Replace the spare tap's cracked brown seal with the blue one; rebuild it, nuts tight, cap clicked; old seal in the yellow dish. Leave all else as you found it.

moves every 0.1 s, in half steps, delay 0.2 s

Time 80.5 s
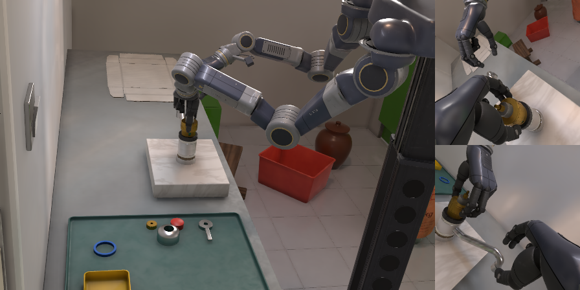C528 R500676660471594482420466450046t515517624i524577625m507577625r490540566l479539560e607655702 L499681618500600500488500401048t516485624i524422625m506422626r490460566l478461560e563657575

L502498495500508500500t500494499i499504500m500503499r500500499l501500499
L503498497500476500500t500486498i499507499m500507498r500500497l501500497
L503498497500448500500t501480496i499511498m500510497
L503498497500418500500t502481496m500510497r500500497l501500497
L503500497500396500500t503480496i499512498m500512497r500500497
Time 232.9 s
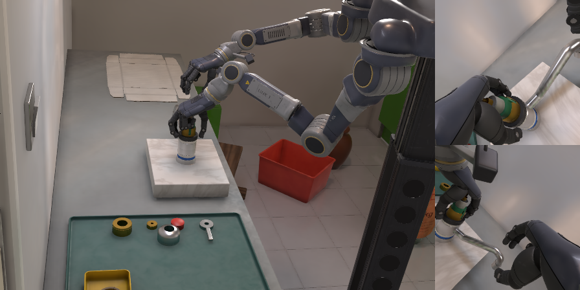C528 R500674661471594482420466450046t515516624i524577626m506578626r490540567l478540559e602622720 L499690617500600501598500518060t515491625i524416625m506416625r490460566l478460558e590664586

L499496498498406501500t500490500i500505500m500505500l501501501
L501494497498432501500t500495500i500505500m500505500
L503496497500464500500t500501500i500505500m501500500
Lt502491499i499505500m500505499r500499498l500500499
Lt503478497i499508499m500510498r500500497l500500498
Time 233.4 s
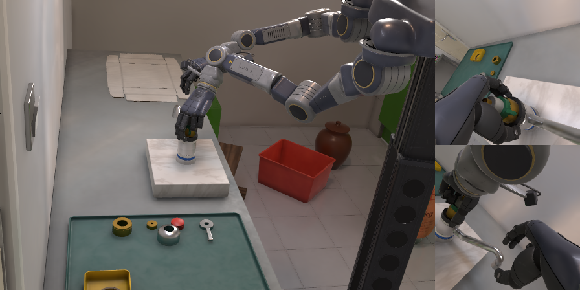C528 R500674661471594482420466450046t515516624i524577626m506578626r490540567l478540559e602622720 L499690618500600500545500589052t514486625i524420625m506419626r490460567l479461559e578646599

Lt504469493i498513498m499514496r500500497l501500497
L503498497500502500500r500500497
L503498497500518500500t503470493i498516497m500515496r500500497l501499497
L503498497500540500500r500500497
L503498497502564499500r500500497l500500498e547550477
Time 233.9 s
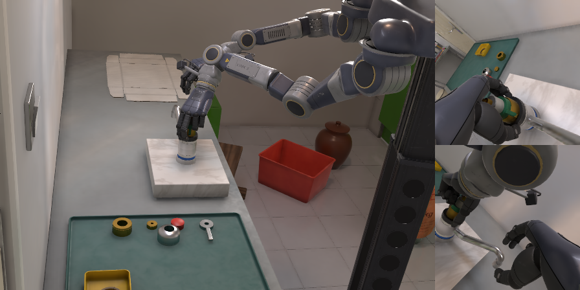C528 R500674661471594482420466450046t515516624i524577626m506578626r490540567l478540559e602622720 L499690618500600500542500591049t515485624i524421626m506421625r490460563l479461557e577645600

L503498497502584499500r500500497l500500498
L501498497500592500500
L501498497500592500500
L502498499500586500500r500499498l500499499
L504498498501578502500
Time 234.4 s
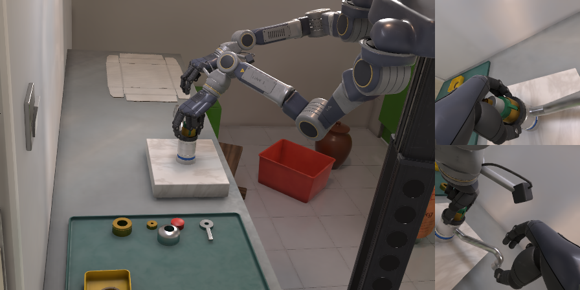C528 R500674660471594482420466450046t515516624i524577626m506578626r490540567l478540559e602622720 L499690618501600500587499550048t516485625i524421625m506422625r490460559l479460553e588658591

L504498498501570502500
L504498498500564500500t500470492r499499499l500499499
L504498498500560500500
L504498498500560500500e487502490
L504498498500560500500r500498499
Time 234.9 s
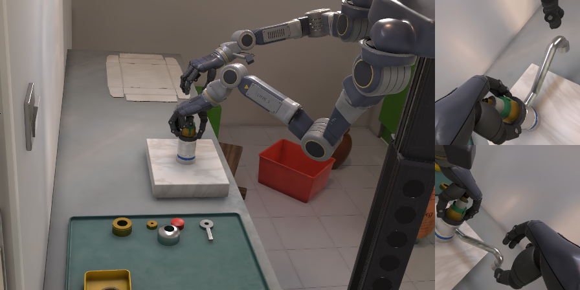C528 R500674660471594482420466450046t515516624i524577626m506578626r490540567l478540559e602622720 L499690617500600500598500482048t516485625i524421625m506422625r490459557l479459552e590666581

L504498498502560499500
L504498498502562499500
L504498498500560500500
L504498498500546500500
L504496498500530500500t497471493
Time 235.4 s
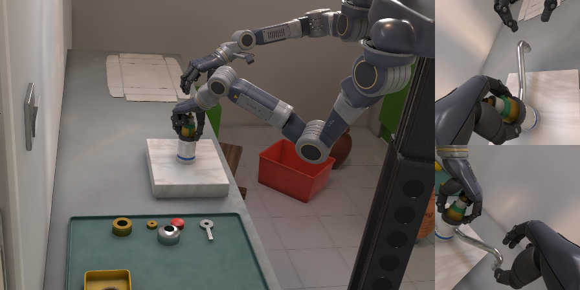C528 R500674661471594482420466450046t515516624i524577626m506578626r490540567l478540559e602622720 L499690617500600500574500433048t516485624i523421625m506422625r490457556l478458551e585667578

L504496500500522500500
L504498498500494500500
Lt495470493
hold
hold
